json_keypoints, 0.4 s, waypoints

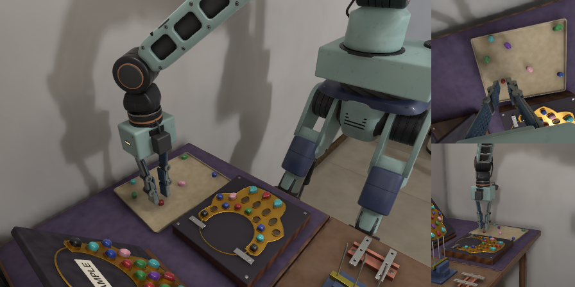R 571 -206 44, 0 0 -100, -100 -1 0, 20. Base. Camera 843 246 494, -60 -59 -54, -69 72 -3
{"arm": {"points": [571.6, -206.5, 164.4, 591.4, -206.2, 44.4, 551.3, -206.5, 44.4]}, "base": [0.0, 0.0, 0.000]}

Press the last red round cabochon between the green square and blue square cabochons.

{"arm": {"points": [571.4, -206.2, 155.0, 591.6, -206.2, 35.1, 551.4, -206.2, 35.0]}, "base": [-0.3, 0.5, -0.001]}
